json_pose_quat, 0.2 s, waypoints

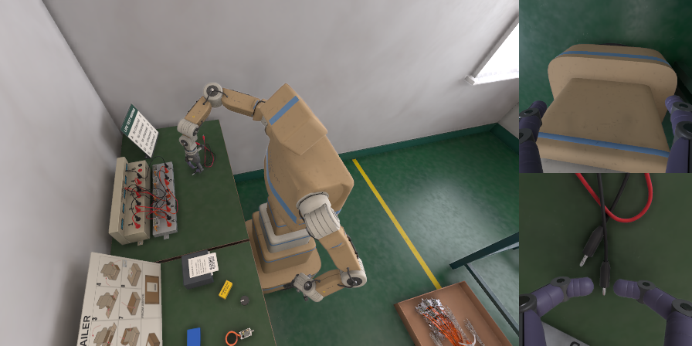R 443 -323 821, 4 3 -100, -61 79 0, 19, tips 0 -20 129, 0 15 129. L 26 314 501, -13 -23 -96, 99 7 -15, 126, tips 0 75 146, 0 -74 147. Base. Camera 342 563 1890, -18 -58 -80, -96 27 2
{"right": {"position": [0.443, -0.323, 0.821], "rotation": [0.024, -0.322, 0.946, 0.009], "gripper": 0.019, "thumb": [0.000, -0.020, 0.129], "index": [0.000, 0.015, 0.129]}, "left": {"position": [0.026, 0.314, 0.501], "rotation": [0.031, 0.670, 0.730, -0.131], "gripper": 0.126, "thumb": [0.000, 0.075, 0.146], "index": [0.000, -0.074, 0.147]}, "base": [0.000, 0.000, 0.000]}

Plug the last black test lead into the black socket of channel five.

{"right": {"position": [0.443, -0.323, 0.802], "rotation": [0.025, -0.321, 0.947, 0.009], "gripper": 0.020, "thumb": [0.000, -0.019, 0.129], "index": [0.000, 0.018, 0.130]}}
